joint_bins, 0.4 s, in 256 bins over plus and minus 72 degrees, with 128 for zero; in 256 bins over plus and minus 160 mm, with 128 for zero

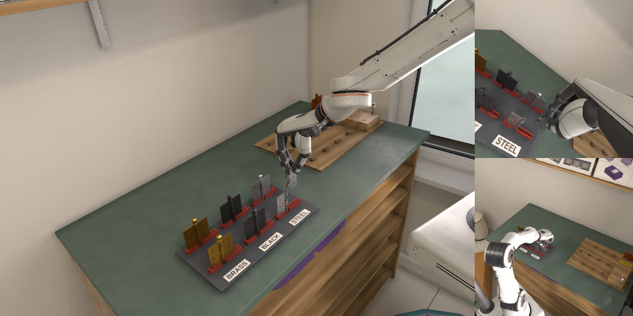R joints -36 -3 132 -60 22 64, 504 270 134, 9 1 -100, 97 23 9, 0, tips 21 56 176, 34 75 178, 9 75 178, -14 61 79, -31 59 72. Torso joints 526. Base. Camera -154 782 671, 76 -39 -51, -51 -85 -11

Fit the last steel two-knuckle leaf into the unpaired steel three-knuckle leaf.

122 129 132 112 129 148 0 128 128 128 128 128 128 128 128 128 128 128 128 128 128 128 128 128 128 128
